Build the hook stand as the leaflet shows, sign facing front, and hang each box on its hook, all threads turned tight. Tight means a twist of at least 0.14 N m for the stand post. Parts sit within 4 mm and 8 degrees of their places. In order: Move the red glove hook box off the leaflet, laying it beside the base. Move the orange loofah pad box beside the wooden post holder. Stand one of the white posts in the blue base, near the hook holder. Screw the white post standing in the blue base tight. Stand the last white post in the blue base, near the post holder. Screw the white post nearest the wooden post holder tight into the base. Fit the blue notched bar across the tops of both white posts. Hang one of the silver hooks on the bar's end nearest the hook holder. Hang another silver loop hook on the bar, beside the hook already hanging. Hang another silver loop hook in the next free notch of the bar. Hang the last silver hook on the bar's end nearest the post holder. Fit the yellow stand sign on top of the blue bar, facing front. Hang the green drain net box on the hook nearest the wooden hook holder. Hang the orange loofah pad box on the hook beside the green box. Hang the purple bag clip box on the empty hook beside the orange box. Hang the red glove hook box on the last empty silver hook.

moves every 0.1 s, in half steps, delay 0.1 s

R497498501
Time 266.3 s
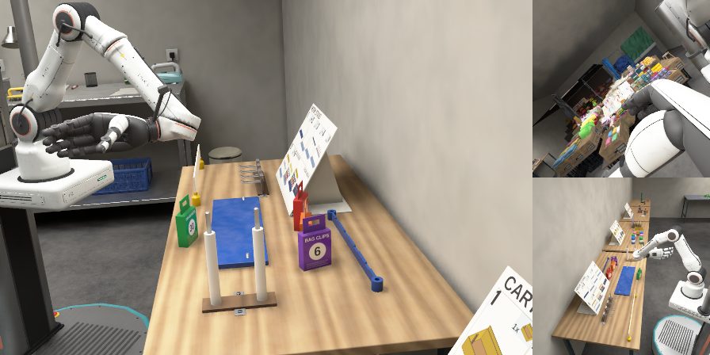C518 R382573559458511410410486540137t521485675i530648677m506649678r482650673l460647646e367505631

hold
Ri501500500m501500500r500485502l500497502
R498500499i503500500m502500500r501441491l502469509
Rm503500500r502416458l509424494
Ri503501500r503428424l511413455
Rr501466433l506444432
Rr501493463l502483450
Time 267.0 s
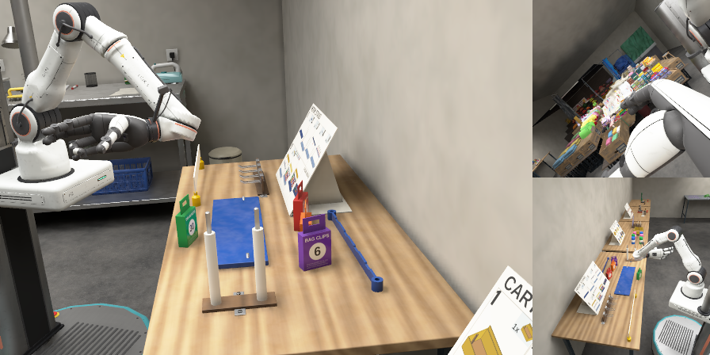C518 R382574559458511410410486540137t521484675i533649677m509649678r485558615l469559624e368506631

Rr501500491l501500480
Rr501500497l501502495
Rl501502495
R501500498504500501500l500501496
R506504496512498502500
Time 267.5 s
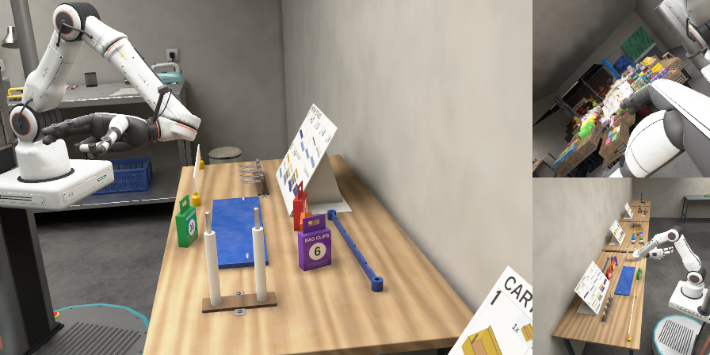C518 R382574559458511410410486540137t521484675i534648677m509649678r486557594l470556586e368506631

R509508492520498503500
R513512492528496505500
R518516489533494507500
R525520487540492507500
R532524488547490510500
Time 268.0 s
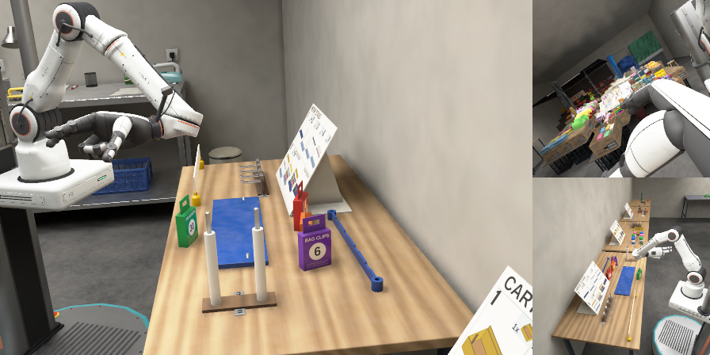C518 R386578557460530414410472532137t521484675i534648677m509649678r486557594l469555585e367505631

R537528489554486510500
R541530491556482509500
R546532495559478507500
R554534497563474509500
R558534503561470508500
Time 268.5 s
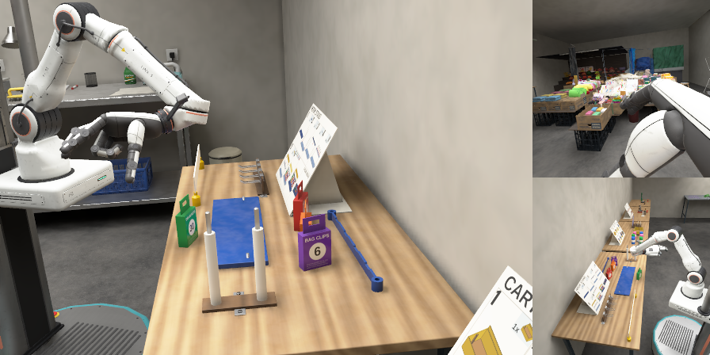C518 R397588555466564431411456503137t521484675i534648677m509649678r486557594l469555585e368505631

R567534508563464507500
R570530513562460504500
R573526516560456503500
R575520521554454502500
R578516524551450500500
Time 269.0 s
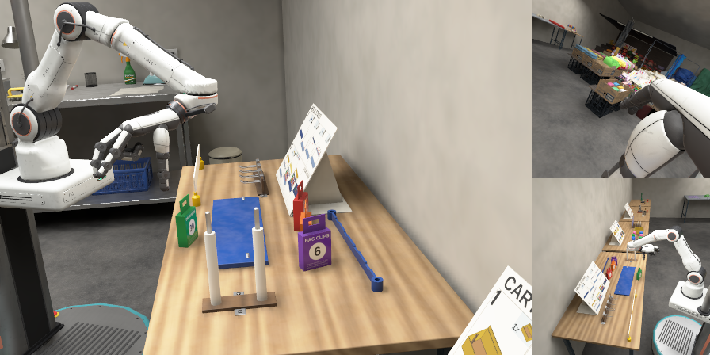C518 R417600561476593472424464445137t521484675i534648677m509649678r486557594l469555585e368505632

R578508524545448498500
R576502524541450497500
R574496525535452495500
R568494525530454493500
R562488523523456493500
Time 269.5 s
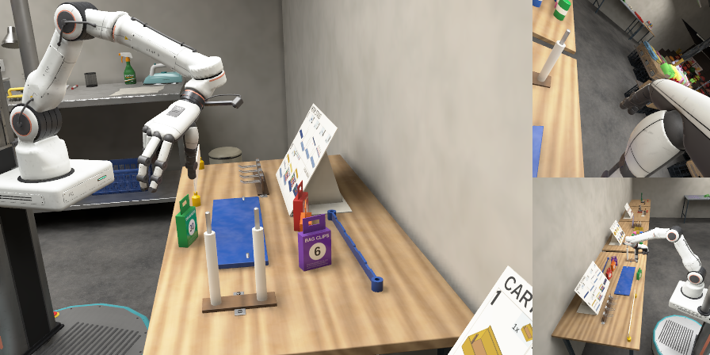C518 R439602569481598501459493409137t521484675i534648677m509649678r486557594l469555585e367505633

R554486521517462493500
R547486518515466492500
R537486515511474493500
R528488510506480494500
R518490508504486495500
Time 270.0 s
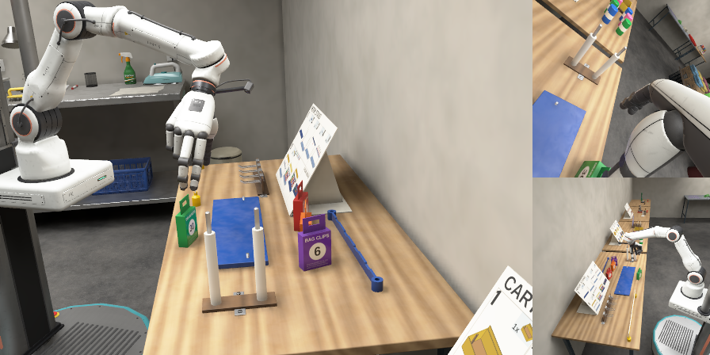C518 R452600575483598510490508401137t521484675i534648677m509649678r486557594l469555585e367504634

R509494503503492497500
R502496501
hold
hold
hold
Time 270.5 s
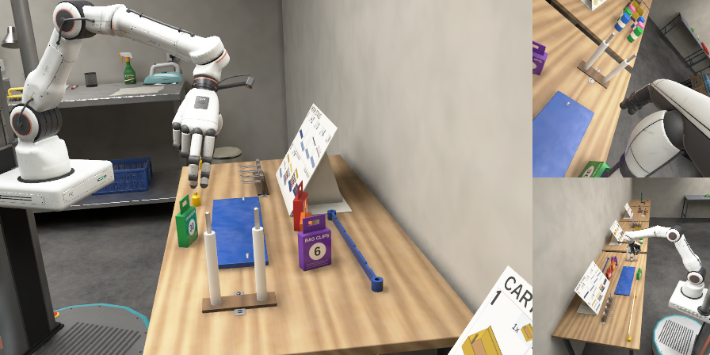C518 R455599575484598511495510401137t521484675i534648677m509649678r486557594l469555585e367504634

hold
R496498501
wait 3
B500499501
B502493507
B505482516
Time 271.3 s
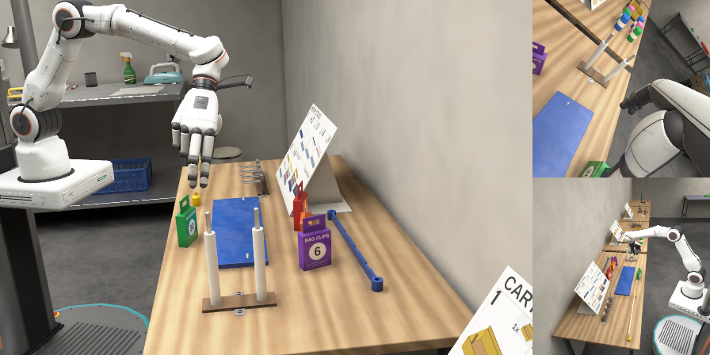C518 R455599576484598511495510401137t521484675i534648677m509649678r486557594l469555585e366504633

B509469527
B512458537
B515450546
B517444552
B518441554
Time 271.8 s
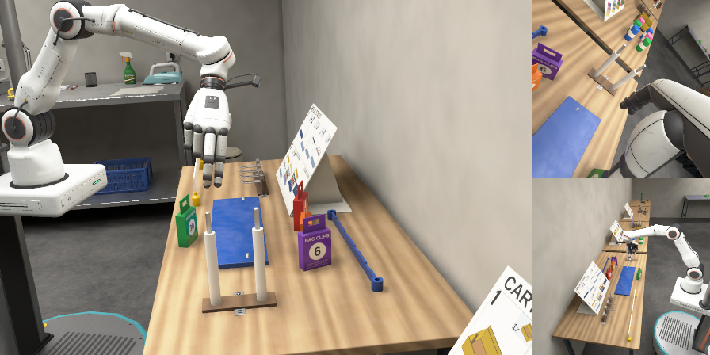C518 R464599575483598509509510401137t521484675i534648677m509649678r486557594l469555585e370504619

B519439556
B518440556
B517445551
B515450546
B512459538
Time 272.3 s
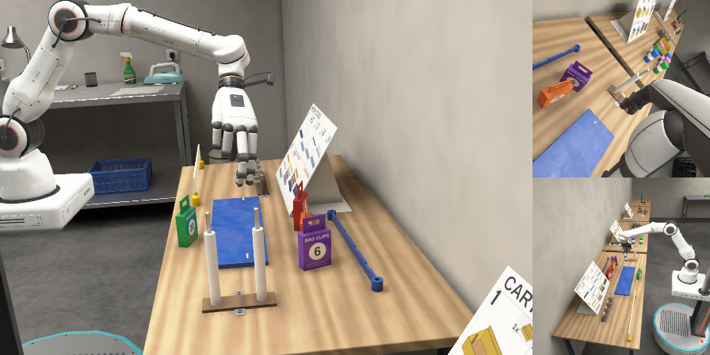C518 R479599576481598505528510405137t521484675i534648677m509649678r486557594l469555585e377504600

B509469529
B506480519
hold
hold
hold
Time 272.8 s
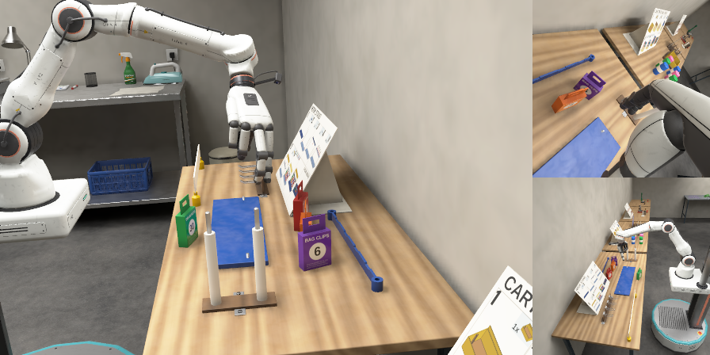C518 R484599577481598504536510407137t521484675i534648677m509649678r486557594l469555585e380504595

hold
R499498497
hold
hold
hold
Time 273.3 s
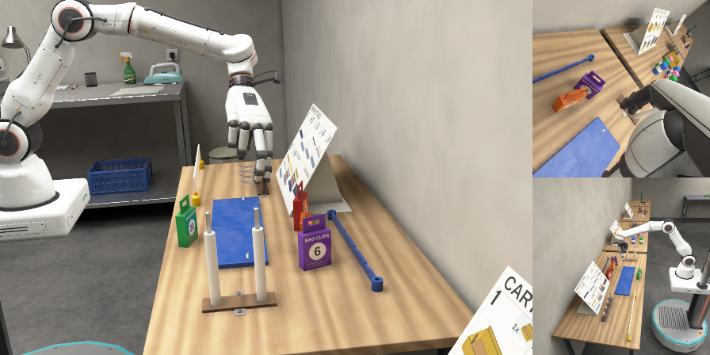C518 R484599577481598504535510407137t521484675i534648677m509649678r486557594l469555585e380504595

R498502499
R498514499e502516501
R498528499e500532500
R498542499e502542501
R498550499e502544501
R498552499e502544501
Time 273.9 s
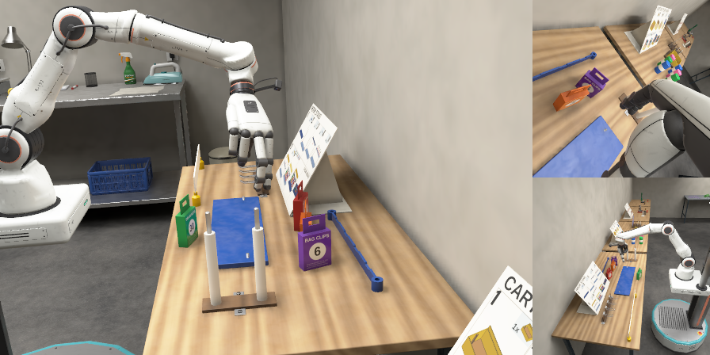C518 R484606577481598504535510407137t521484675i534648677m509649678r486557594l469555585e380512595

R498542499e500542500
R498534499e500540500
R498534499e500540500
R498536499e500540500
R498538499e500542500
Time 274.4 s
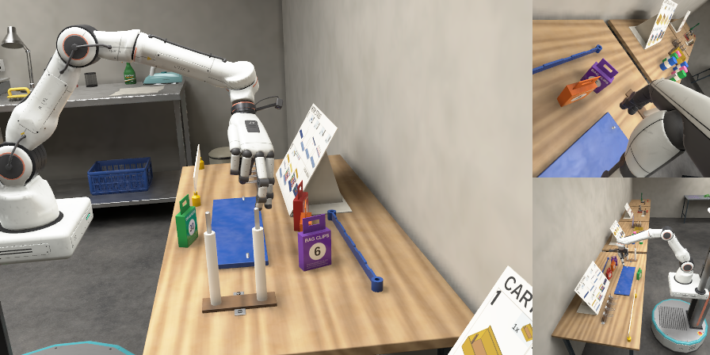C518 R484618577481598504535510407137t521484675i534648677m509649678r486557594l469555585e380523595

R498538499e500542500
R498532499e498542499
R498516499e498528499
hold
hold
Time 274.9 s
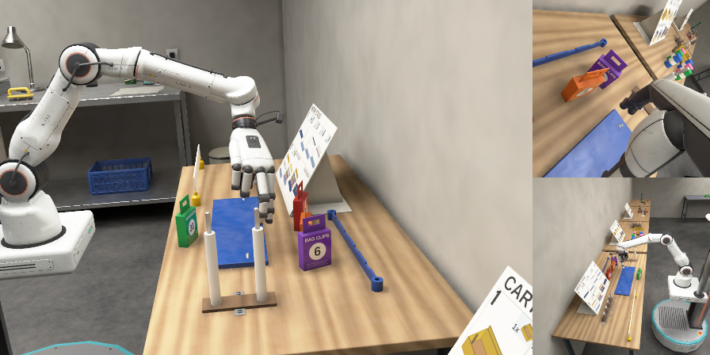C518 R484626577481598504536510407137t521484675i534648677m509649678r486557594l469555585e380531595

hold
hold
hold
R509486516501490498500t500505502i500494501m500494500
R523472533501480496500t500511502i500489501m500489500
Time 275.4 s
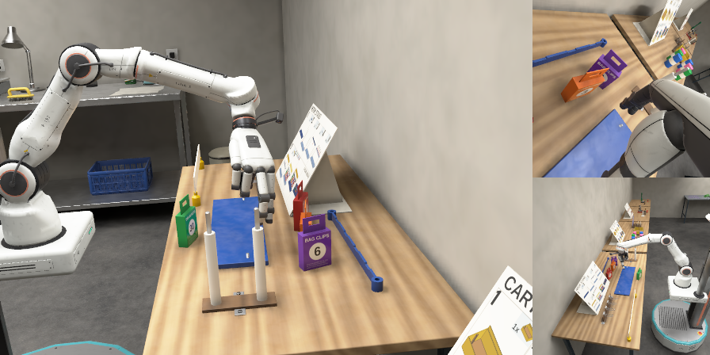C518 R484626577481598504536510407137t521484675i534648677m509649678r486557594l469555585e380531595

R532460543502472494500i500489500m500488500
R535462541501468492500t500512500m500488500
R536462542503466492500t500510500i500494499m500488500
R537464540503466492500t500509499i500489500m500488500
R539466534503466491500t500510500i500488500m500488500
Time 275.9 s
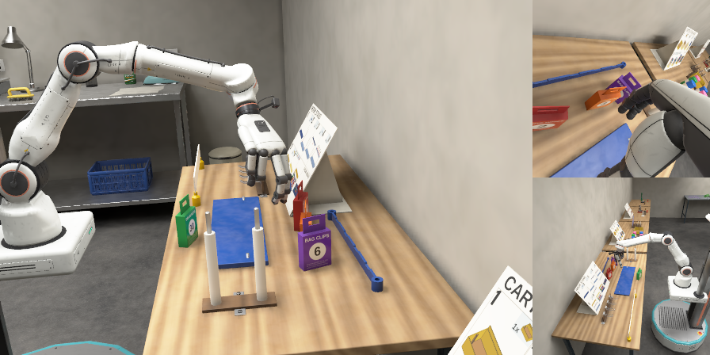C518 R494616589485599500561509421108t522502677i534632678m509630678r486557594l469555585e378530598

R536468531503466491500t500510500i500489500m500488500
R536466531503466491500t500511500i500489500m500488500
R534470531503466491500t500510500i500488500m500488500
R536470531503466491500t500509500i500488500m500488500
R537470529503466491500t500510500i500488500m500495500
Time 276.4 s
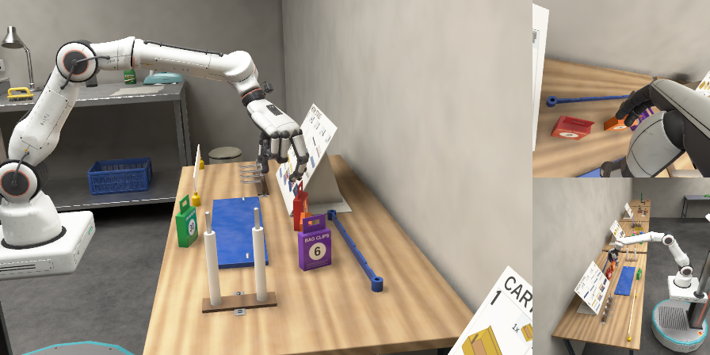C518 R504608598492600498583506445074t522517677i534613678m509611678r486557594l469555585e377529598

R536470531504466493500t500510500i500495500m500495500
R535472529504468493500t500499500i500499500m500499500
R530478523503474492500t500502499i500498499m500495499r500501499l501500499
R522486516503480492500t500501500i500498500m500498500r500501500l501500500
R511502510t500505500
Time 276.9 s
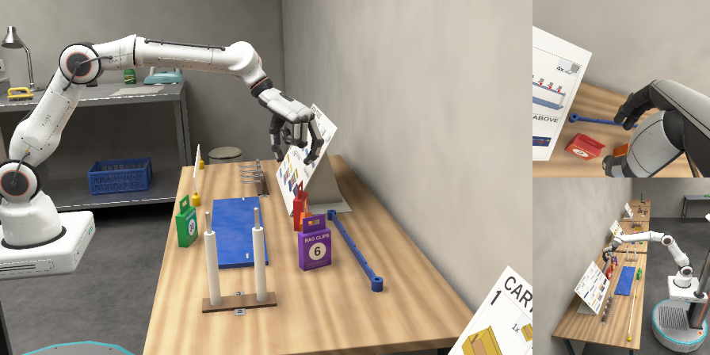C518 R514602606498600499596502471059t522524676i534604678m509604678r486557593l470555585e380531597

R502516501t500505500r500500501
R498514499503500499500i500498500m500498500r500500499l500500499
Ri500499500m501500500r500499500l500500499
Rl500500499
Ri500501500m500501500r500500501l500500501
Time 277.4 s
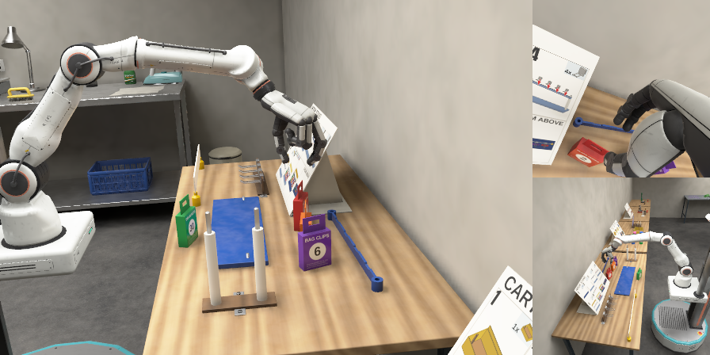C518 R515604607499600500596501474052t522530676i534602678m509602678r486557593l470555584e380531597

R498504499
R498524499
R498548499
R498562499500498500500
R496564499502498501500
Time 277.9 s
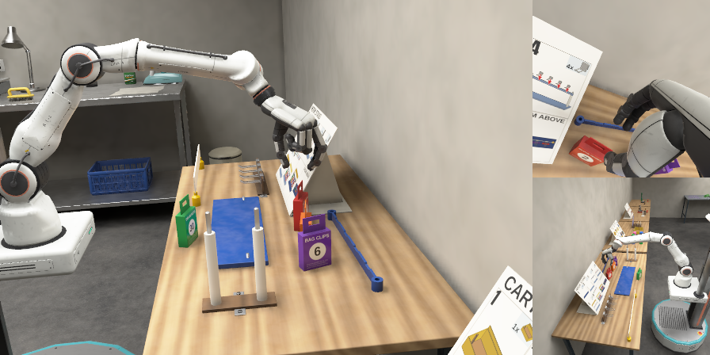C518 R515611607499600500597501474052t522530676i534603678m509603678r486557594l469555585e381532597

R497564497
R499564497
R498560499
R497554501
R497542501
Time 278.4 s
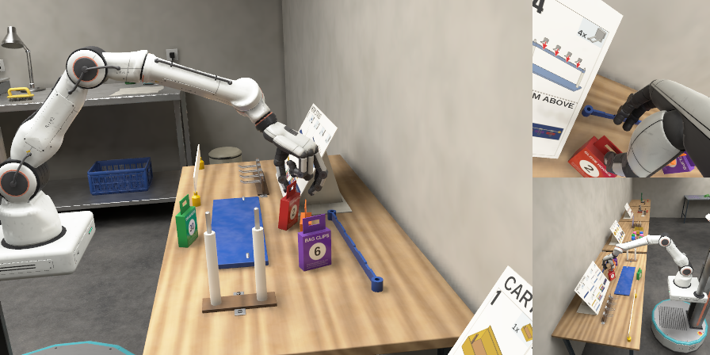C518 R515627607498600501597502474052t522530676i534603678m509603678r486557594l469555585e383534597

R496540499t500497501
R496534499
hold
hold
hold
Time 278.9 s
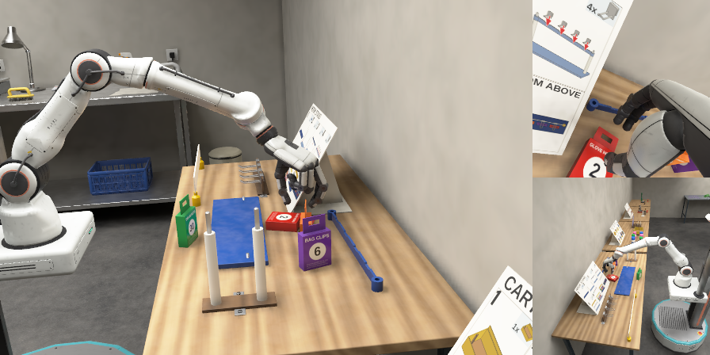C518 R515635607499600501597502474053t521529677i534603678m509603678r486557594l469555585e385535597

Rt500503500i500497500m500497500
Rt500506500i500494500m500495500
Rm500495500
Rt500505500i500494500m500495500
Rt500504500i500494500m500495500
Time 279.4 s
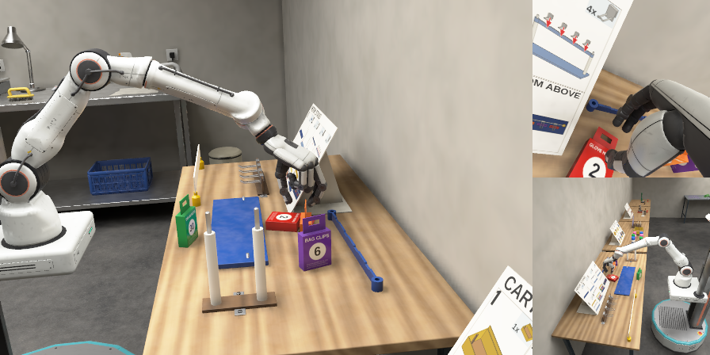C518 R515634607499600501597501474041t521535677i534597678m509598678r486557594l469555585e385535598

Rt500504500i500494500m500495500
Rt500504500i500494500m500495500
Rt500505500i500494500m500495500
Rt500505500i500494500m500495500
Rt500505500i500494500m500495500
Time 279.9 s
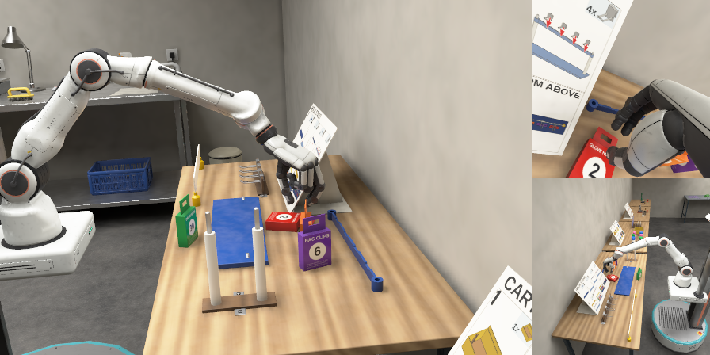C518 R515634607499600501597501474026t522542677i534588678m509590678r486557594l469555585e385535597

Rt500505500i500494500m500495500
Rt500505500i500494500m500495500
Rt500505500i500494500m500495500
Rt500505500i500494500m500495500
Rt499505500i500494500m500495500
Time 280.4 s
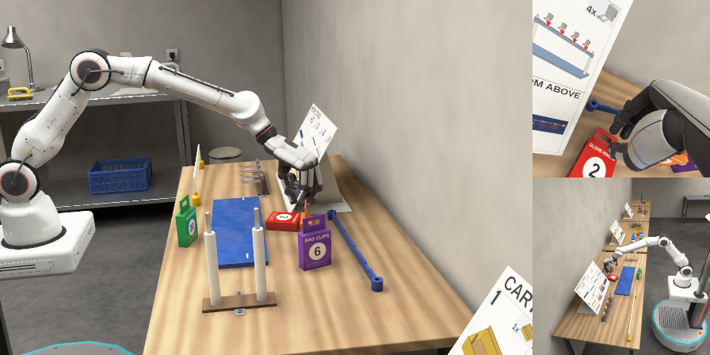C518 R515634607499600501597501474012t522548677i534579679m509583678r486557594l469555585e385535597

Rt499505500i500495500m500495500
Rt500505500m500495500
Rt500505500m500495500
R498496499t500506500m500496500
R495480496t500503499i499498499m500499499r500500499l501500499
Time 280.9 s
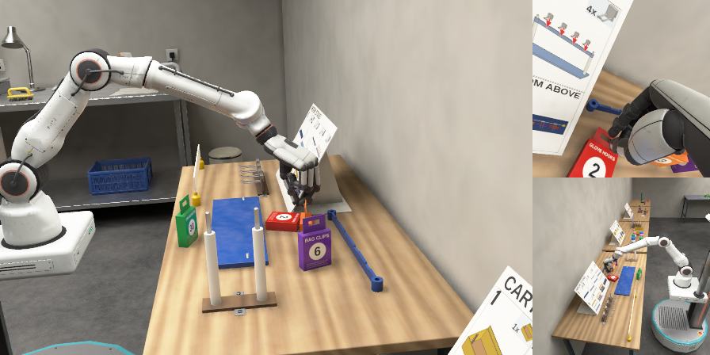C518 R515634607499600501597501474000t521557677i534574679m509575678r486557594l469555585e385535597

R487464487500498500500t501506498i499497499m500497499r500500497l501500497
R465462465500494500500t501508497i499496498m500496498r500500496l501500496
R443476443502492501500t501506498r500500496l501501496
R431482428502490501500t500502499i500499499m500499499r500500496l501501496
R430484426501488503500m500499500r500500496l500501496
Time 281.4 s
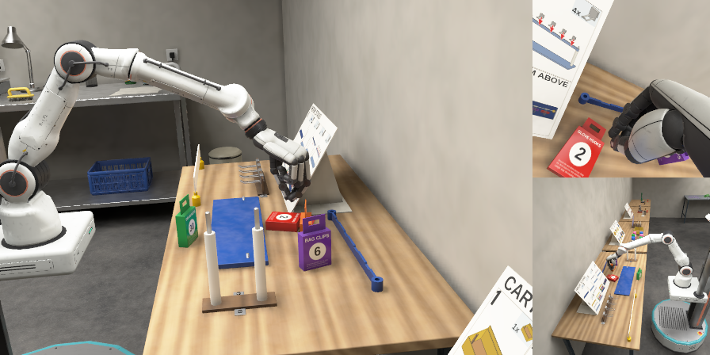C518 R505627596499600501598501480000t521559676i534573678m509573677r486557589l470556580e374527592

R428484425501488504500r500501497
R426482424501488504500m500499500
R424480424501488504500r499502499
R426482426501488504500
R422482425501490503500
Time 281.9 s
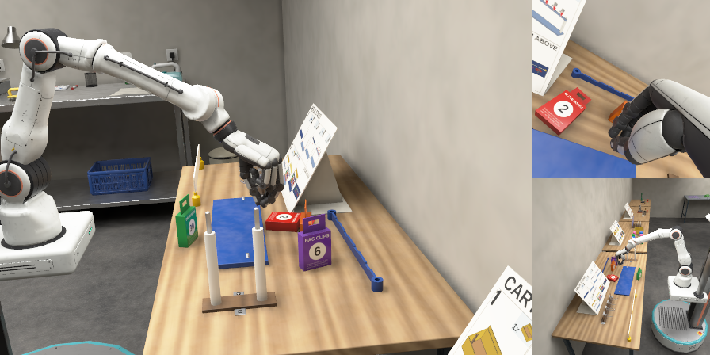C518 R488623578497600502599503490000t521558676i534573678m509573678r486558586l470557577e361521587

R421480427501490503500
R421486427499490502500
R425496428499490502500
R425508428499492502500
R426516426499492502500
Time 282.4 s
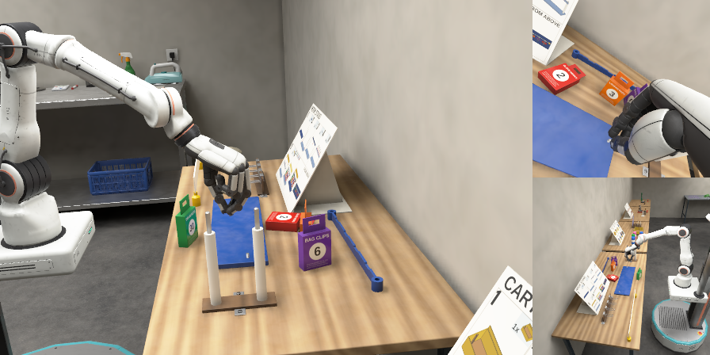C518 R468620558498600502600502500000t521558676i534573678m509573678r486558586l469557577e347516585

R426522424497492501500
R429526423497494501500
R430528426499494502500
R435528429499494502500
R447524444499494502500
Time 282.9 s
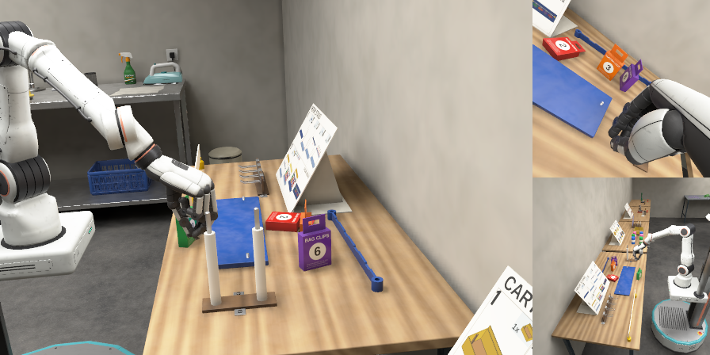C518 R447627536499600501600501507000t521558676i534573678m509573678r486558586l469557577e341515582

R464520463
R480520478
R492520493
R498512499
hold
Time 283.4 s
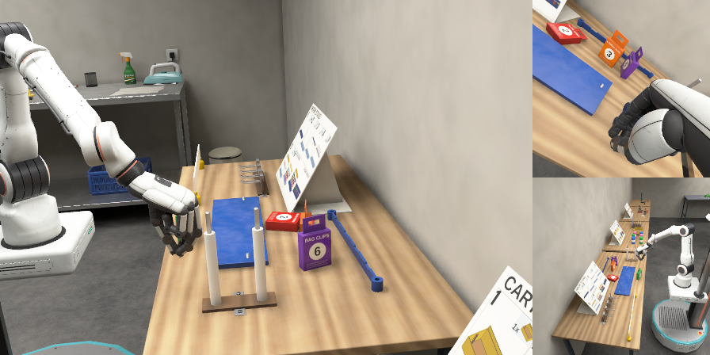C518 R442632530499600501600501508000t521558676i534573678m509573678r486558586l469557577e342516579

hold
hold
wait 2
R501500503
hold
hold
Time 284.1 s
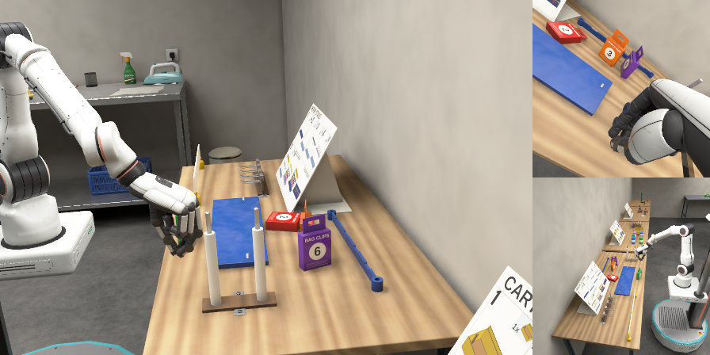C518 R443632531498600501600501508000t521558676i534573678m509573678r486558586l469557577e342516579

hold
R516486516501510498500t500498500i500503501m500504500r500500501l501500501
R534474531503522497500t500480502i503521503m500515501r500500503l501500502
R545466541508530496500t500461502i502543503m501542503r500498505l500499502
R547466541508532496500t500460501i502541500m500543500r500498505l500499502
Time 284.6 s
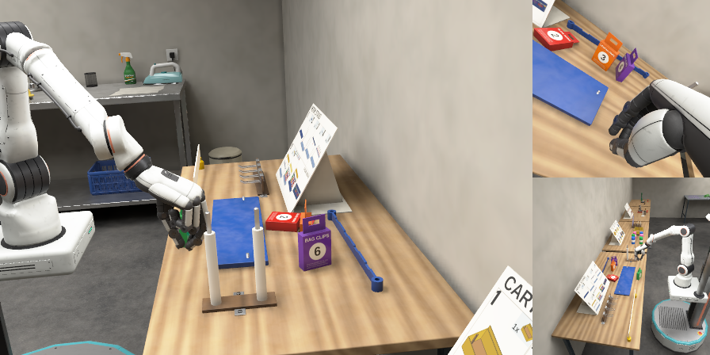C518 R449628536500600504600500494029t521541678i536593681m509590679r486558589l470557579e340515582

R547466541508534496500t500471499i498525498r500499504l500500502
R547468541510536497500i498511497r500500503l501500502
R544472538511534499500l501500502
R544472538511534499500m500501500l500500502
R540476539509534499500l500500503
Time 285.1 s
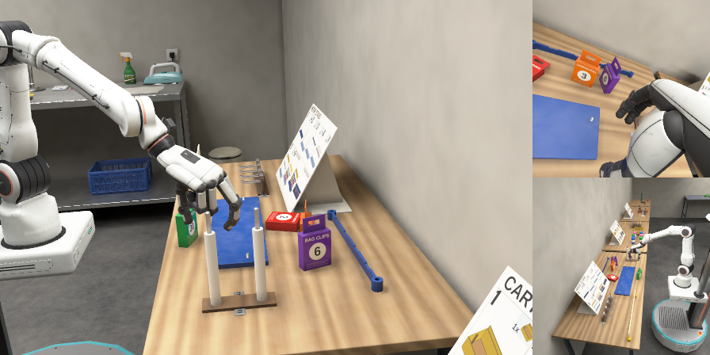C518 R461620547502599512593502463088t521512677i534621678m509621678r486557593l470556582e340515585

R538480538509532499500
R537484540509532499500
R538486544508536501500
R538490551506538500500
R536492548504536499500
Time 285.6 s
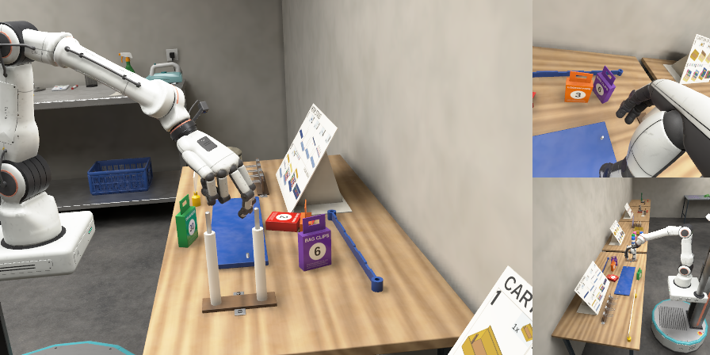C518 R471616558506598517578506438088t521512677i534621678m509621678r486557593l469556585e343515587

R534498550503534499500
R531500551503536497500
R530504555501536496500
R530506555501536496500
R529512558499536496500
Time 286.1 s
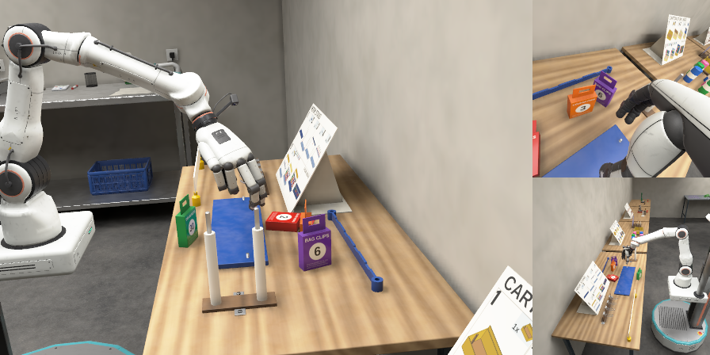C518 R481617573514598515549506413088t521512677i534621678m509621678r486557593l469556585e353518591

R527514558498536493500
R524514559498534493500
R526516560498534493500
R526518561496534492500
R526520561497534490500
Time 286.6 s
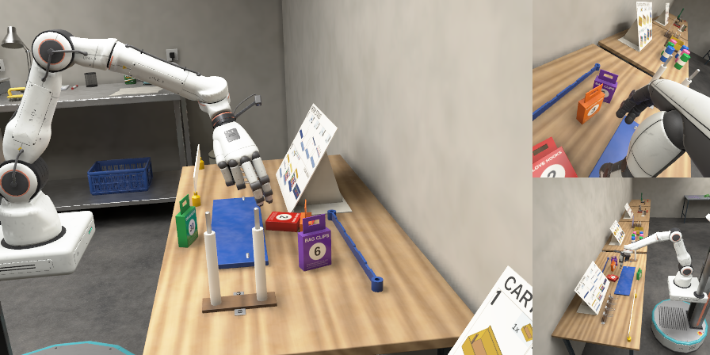C518 R488621587523597506521501402088t521512677i534621678m509621678r486557593l469556585e364522596

R526520561499534491500
R525524563499534491500
R526526566499534489500
R527526568501534490500
R525526557503528492500
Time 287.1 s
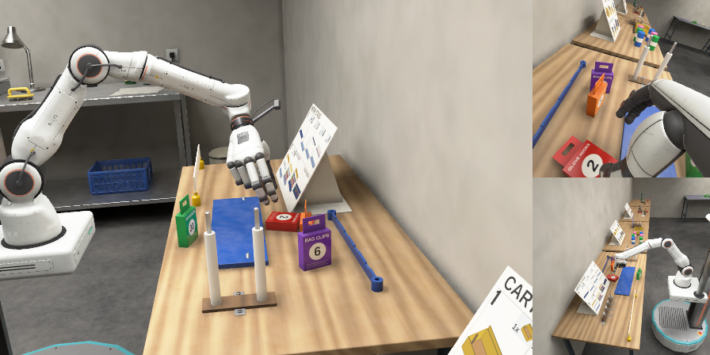C518 R496627606533594493484498401088t521512677i534621678m509621678r486557593l469556585e383536610

R518524540504520495500
R514520522503512497500
R510520508
R505514497
hold
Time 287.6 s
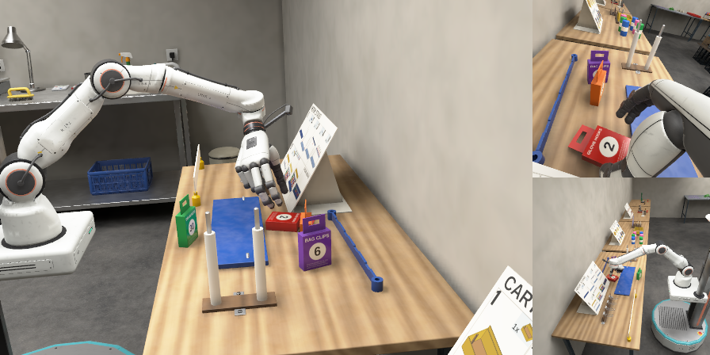C518 R500633612534594490474500404088t521512677i534621678m509621678r486557593l469556585e390544615

R499498497
hold
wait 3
R497498497
hold
hold
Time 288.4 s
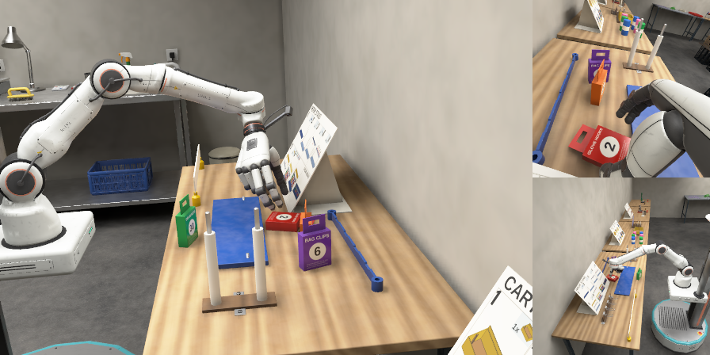C518 R500633612534593491474500403088t521512677i534621678m509621678r486557593l469556585e390544615

hold
R503522492
R507546485
R511560485499500502500
R517554489
R515544492
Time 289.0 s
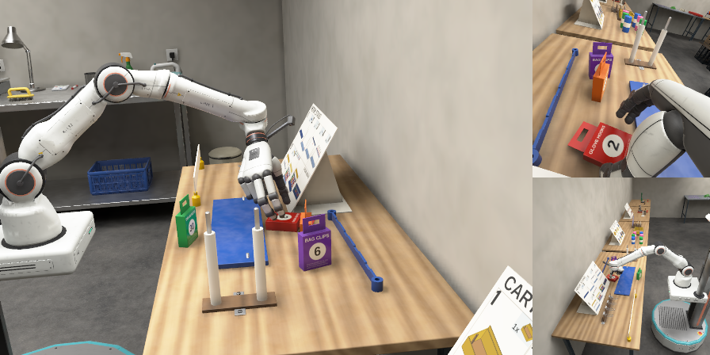C518 R502643609534594491474500403088t521512677i534621678m509621678r486557593l469556585e394549615

R510534495
R505514497
hold
hold
hold
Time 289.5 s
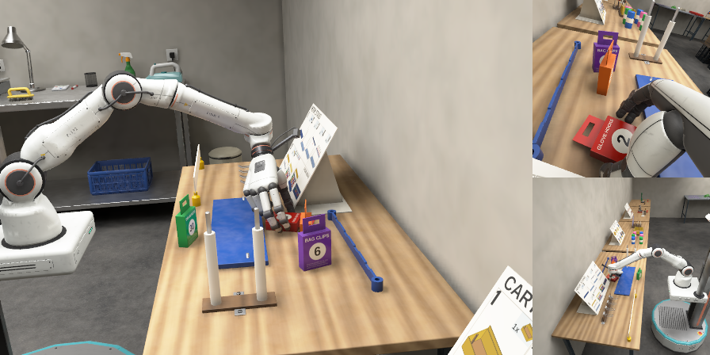C518 R504649609534594491474500403088t521512677i534621678m509621678r486557593l469556585e397552615

Rt500502500i499497500m500497500
Rt500504500i499494500m500495500
Rt500504500m500495500
Rt500504500i500495500m500495500
Rt500504500i500495500m500495500
Rt500504500i500495500m500495500
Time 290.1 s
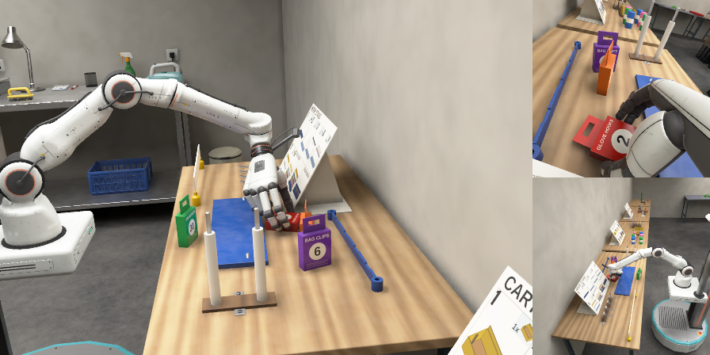C518 R504649609534594491474500403078t521516677i533614678m509615678r486557593l469556585e396552615

Rt500504500i500495500m500495500
Rt500500499i501500500m500499500
Rt500504500i500499500m500499500r500501499l501500499
Rt500509499i500498500m500498499r500501496l501500496
Rt500511500i499496500m500496499r500500496
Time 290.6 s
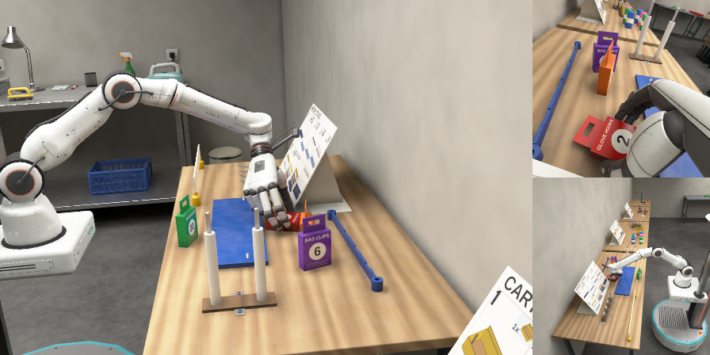C518 R504649609534594491474500403073t521518677i534612678m509612678r486557592l470556583e396552615

Rr500500496l501501496
Rt501510499i499493499m500493499r500500496l501501496
Rr500501496
Rt501510499r500501496l500501497
R496494499i500495500m500495499r500501496l500501497
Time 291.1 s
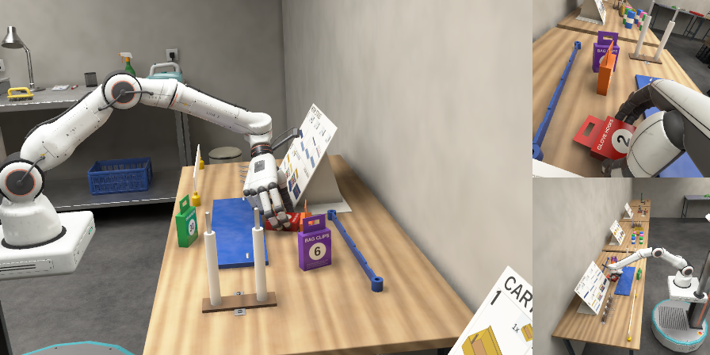C518 R504649609534594491474500403071t521518677i533611678m509610678r486557586l470557578e396552615

R492472497
R487448494500498500500r500501496l500501497
R478442478500488500500
R470450456501478503500
R467454442503470505500r499502498l500501498
